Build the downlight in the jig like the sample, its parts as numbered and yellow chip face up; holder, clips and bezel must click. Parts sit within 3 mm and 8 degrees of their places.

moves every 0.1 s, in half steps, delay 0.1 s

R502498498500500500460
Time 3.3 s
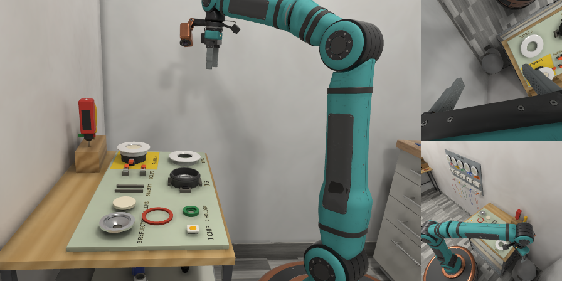C518 R500526554500600500482500402110

R501496477500500500460
R500492445500498500460
R497490404500496500500
R496490370500494500500
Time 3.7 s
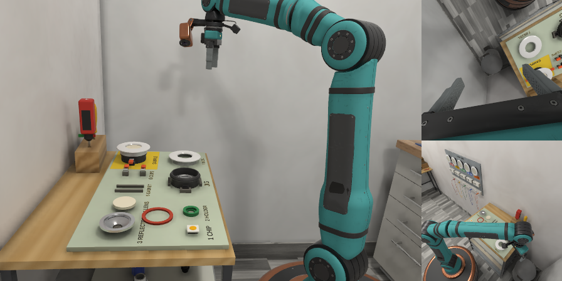C518 R500526549500600500482500402104

R496496351500492500460
R495502341500492500460
R495508339500492502500
R495514339500492502500
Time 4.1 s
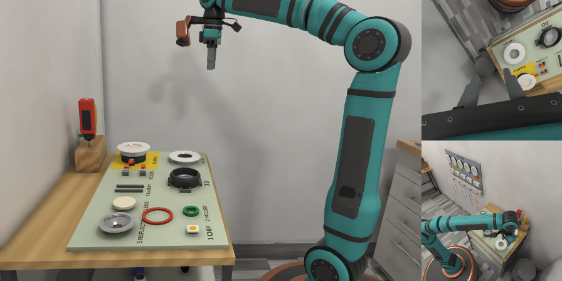C518 R499526526500600501486501401042

R495522339498492502500
R495528341498492500500
R493534342498492500500
R494540344498492500500
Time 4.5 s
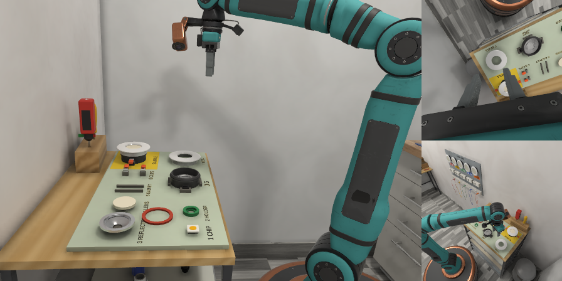C518 R498530502500600501491501400042

R494546346498492500500
R495552348498492500500
R495556349498492500500
R494562352498492502500
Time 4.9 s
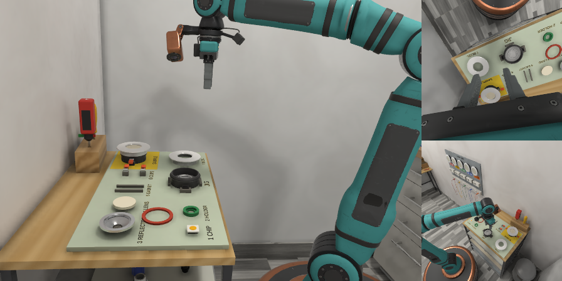C518 R497538478501600501495501400042

R494568354498492502500
R495572358498492502500
R495576360498492500500
R496580362498492500500
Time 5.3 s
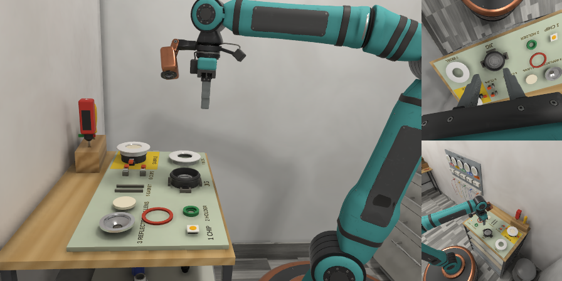C518 R496549457500600501499501400042

R494584362498492500500
R494588364498492500500
R495590366498492500500
R496594370
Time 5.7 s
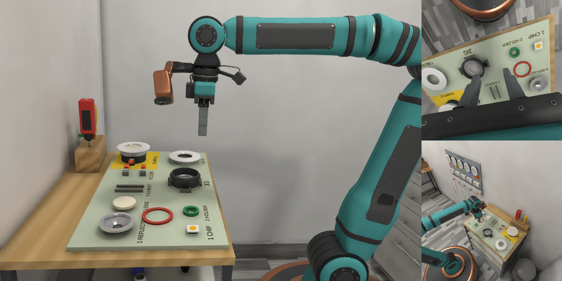C518 R495562436500600501504501400042

R496596372498492500500
R494600374498492500500
R494602374498492500500
R495604376498492500500
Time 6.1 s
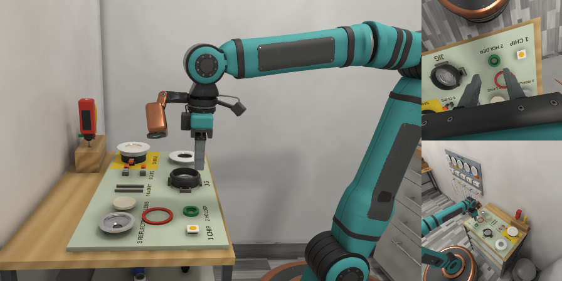C518 R494577417500600501508501400042

R496596388
R498584406498494500500
R497560433
R500536461
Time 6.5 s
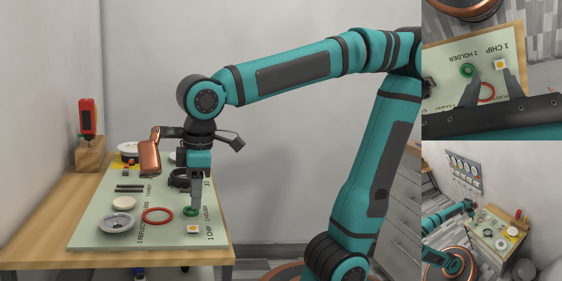C518 R494591401500600501511501401042

hold
R501504494
hold
hold
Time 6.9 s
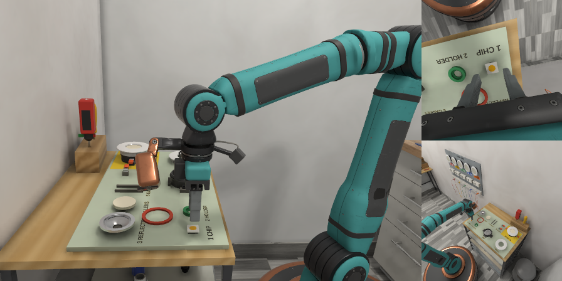C518 R494593399500600500511500401042

hold
hold
hold
R502496502
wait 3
R502502500
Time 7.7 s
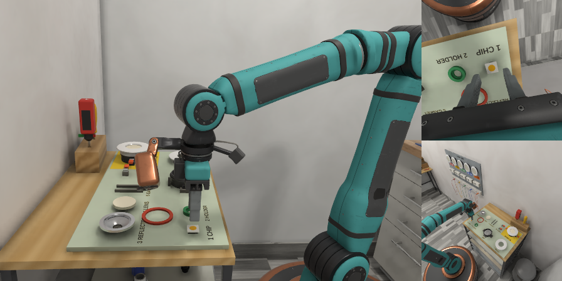C518 R494593399500600500511500401042

R502528500
R502554500500502502500
R502560500
R502548500
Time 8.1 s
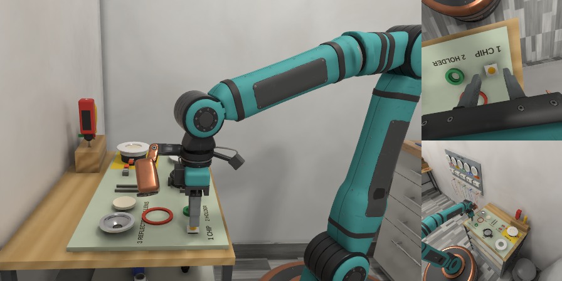C518 R494599399500600500511500401042

hold
hold
R500502502
R502500502500500500481
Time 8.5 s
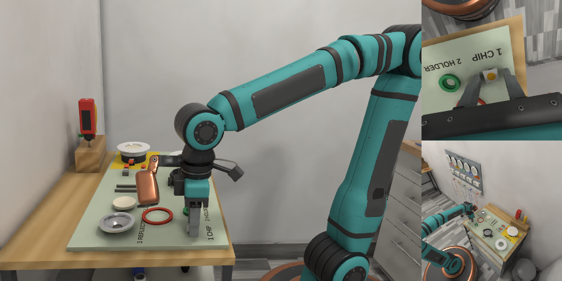C518 R494602399500600500510500401042

hold
R502498500
hold
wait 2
R502474502
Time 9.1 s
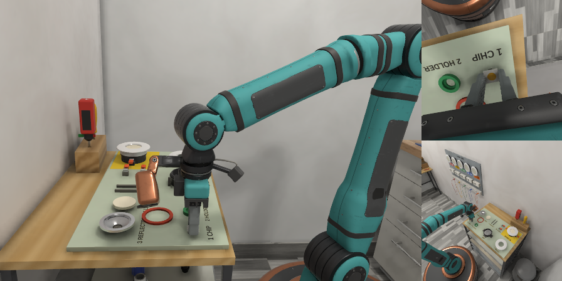C518 R494602399500600500510500401025

R501454506
R497444533
R492450565
R487458605
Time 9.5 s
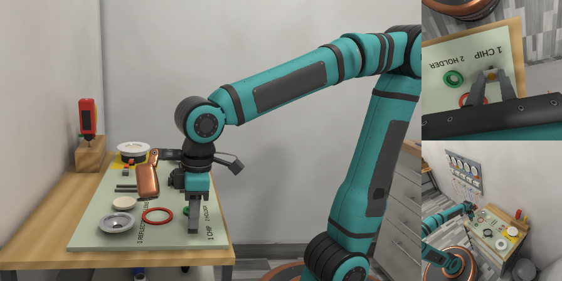C518 R493596401500600500510500401025

R484464631
R482468649
R482476656
R482484660502498500500
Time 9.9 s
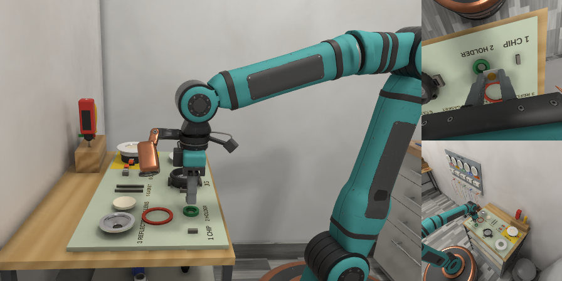C518 R490591420500600499510499401025

R481492662
R481502662
R480510658
R484514641
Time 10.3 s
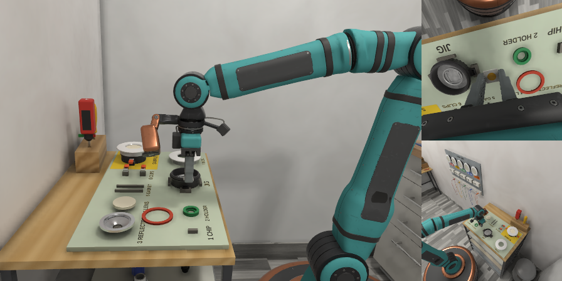C518 R487590444500600499511499401025

R487516616
R492512575
R497506542
hold
